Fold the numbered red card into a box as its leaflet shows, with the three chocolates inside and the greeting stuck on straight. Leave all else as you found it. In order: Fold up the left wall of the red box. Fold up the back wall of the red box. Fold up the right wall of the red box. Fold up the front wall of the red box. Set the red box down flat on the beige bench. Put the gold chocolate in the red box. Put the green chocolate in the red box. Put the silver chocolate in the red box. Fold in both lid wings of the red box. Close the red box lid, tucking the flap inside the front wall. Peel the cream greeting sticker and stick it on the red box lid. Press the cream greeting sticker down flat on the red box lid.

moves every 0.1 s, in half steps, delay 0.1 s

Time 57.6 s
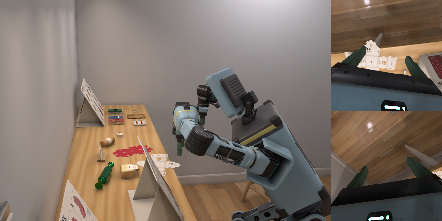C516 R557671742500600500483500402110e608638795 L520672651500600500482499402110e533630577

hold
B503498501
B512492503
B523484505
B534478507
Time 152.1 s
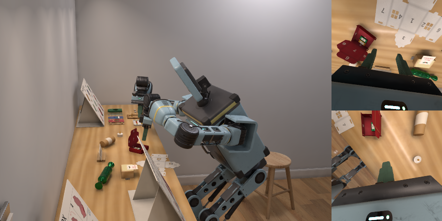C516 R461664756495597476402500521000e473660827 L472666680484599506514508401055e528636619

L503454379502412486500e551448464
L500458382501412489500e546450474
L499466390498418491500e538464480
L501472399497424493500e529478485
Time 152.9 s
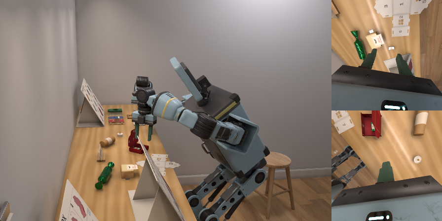C516 R461664756495597476402500521000e473660827 L473653635496600496596503472055e542626609

R500500500 L502608448496466498500
L502630452496470498500e516554469
L502616465497478500500e514546476
L502584478498486501500
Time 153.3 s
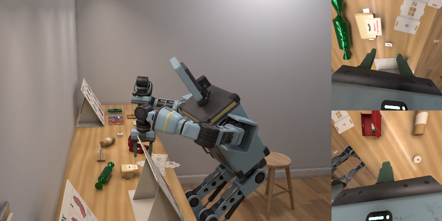C516 R461664757495597476402500521000e473660827 L474674625499600493600500495058e545635603

L502544490500492500500
hold
L498500501
hold
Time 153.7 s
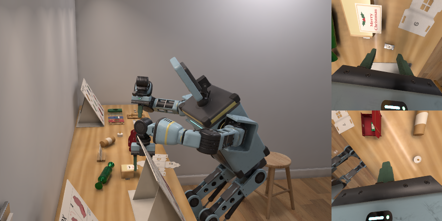C516 R461664757495597476402500521000e473660827 L474685622500600493600500502058e546640601

L500500500
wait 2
L507534502500502500500
L512566503500504500497
L510562500
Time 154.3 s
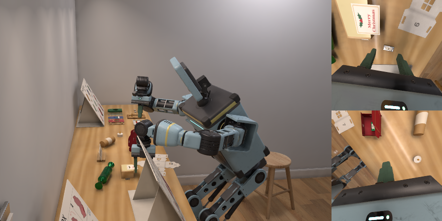C516 R461664757495597476402500521000e473660827 L475691622500600493600500501056e547641601

L504538499
L502524499
L499516498
hold
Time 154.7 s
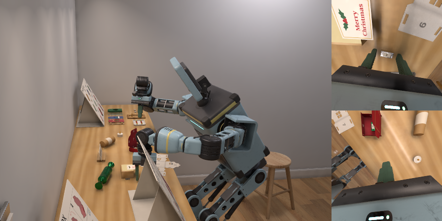C516 R461664757495597476402500521000e473660827 L476699622500600493600500500055e548646599

L500502500500500500488
hold
hold
hold
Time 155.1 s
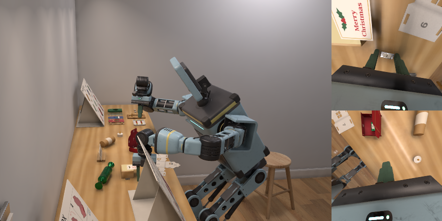C516 R461664757495597476402500521000e473660827 L476699622500600493600500500043e548646599

L500500500500500500487
hold
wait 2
L500498500
L500496500
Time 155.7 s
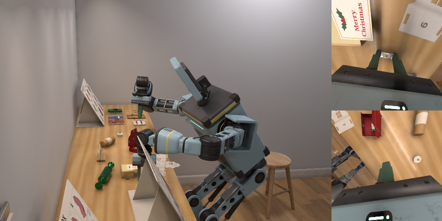C516 R461664757495597476402500521000e473660827 L476699622500600493600500500034e548646599

L500492500
L500488500
L500480500
L500458500
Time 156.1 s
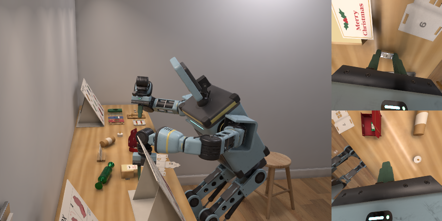C516 R461664757495597476402500521000e473660827 L476697622500600493600500500034e548645599

L498438504500504500500
L498438522500514500500e492466512
L496452547502528499500
L493462575502548499500
